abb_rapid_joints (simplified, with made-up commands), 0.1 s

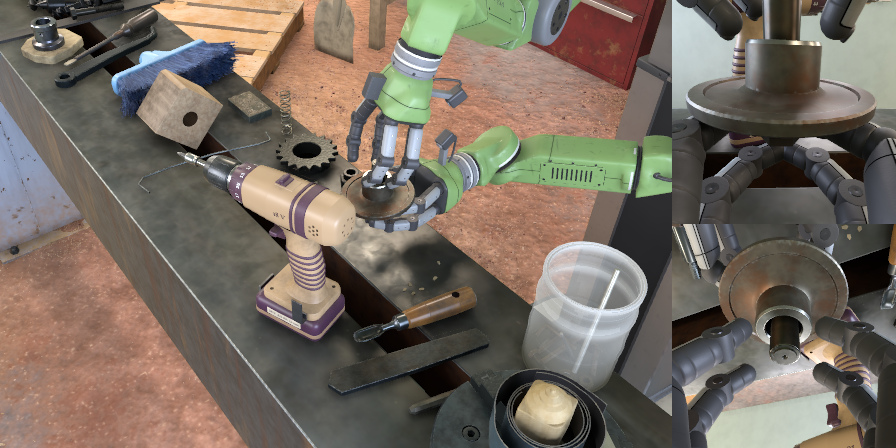R joints -23 -3 74 48 121 132 72, 571 -41 1051, 31 -7 -95, 21 98 0, 41, tips 19 -29 147, 18 29 146, -18 29 147, -18 -29 147. L joints -49 -9 24 68 -80 -65 -153, 564 -41 971, 99 10 3, 10 -99 -2, 12, tips 18 12 146, 18 -17 145, -18 -5 145, -18 5 145. Torso joints 770. Camera 994 608 1627, -37 -65 -66, -87 49 0
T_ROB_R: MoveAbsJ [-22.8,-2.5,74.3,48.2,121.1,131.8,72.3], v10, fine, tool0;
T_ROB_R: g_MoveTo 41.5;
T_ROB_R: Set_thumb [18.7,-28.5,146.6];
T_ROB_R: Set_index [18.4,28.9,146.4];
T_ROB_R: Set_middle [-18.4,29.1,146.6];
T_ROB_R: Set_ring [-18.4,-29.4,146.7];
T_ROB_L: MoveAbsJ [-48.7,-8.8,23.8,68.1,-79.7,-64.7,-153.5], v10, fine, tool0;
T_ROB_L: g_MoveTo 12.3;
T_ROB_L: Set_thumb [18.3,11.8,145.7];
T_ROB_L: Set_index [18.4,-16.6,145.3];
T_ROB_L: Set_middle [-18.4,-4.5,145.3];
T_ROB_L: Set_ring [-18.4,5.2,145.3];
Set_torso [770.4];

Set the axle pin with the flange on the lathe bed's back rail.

T_ROB_R: MoveAbsJ [-24.8,-6.6,73.4,54.8,120.3,126.0,76.5], v300, fine, tool0;
T_ROB_R: g_MoveTo 30.4;
T_ROB_R: Set_thumb [18.7,-21.8,144.6];
T_ROB_R: Set_index [18.4,19.3,143.9];
T_ROB_R: Set_middle [-18.4,19.4,144.2];
T_ROB_R: Set_ring [-18.4,-19.8,144.2];
T_ROB_L: MoveAbsJ [-48.7,-8.9,23.9,68.3,-79.6,-64.7,-153.7], v40, fine, tool0;
T_ROB_L: g_MoveTo 0.0;
T_ROB_L: Set_thumb [18.4,-9.0,135.0];
T_ROB_L: Set_index [16.4,14.4,129.3];
T_ROB_L: Set_middle [-18.4,25.6,125.2];
T_ROB_L: Set_ring [-18.4,-24.8,125.9];
